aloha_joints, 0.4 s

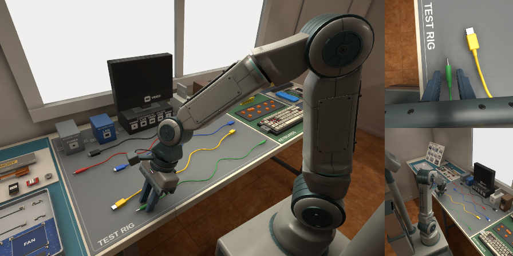R joints -32 10 18 125 28 31 -70, 301 373 15, -4 41 -91, 99 11 1, 26. Torso joints 340. Camera -73 477 505, 71 -45 -54, -51 -86 4
[-0.564, 0.171, 0.308, 2.183, 0.493, 0.547, -1.218, 0.24, 0.340]

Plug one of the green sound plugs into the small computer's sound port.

[-0.564, 0.171, 0.308, 2.183, 0.493, 0.547, -1.217, 0.00, 0.340]
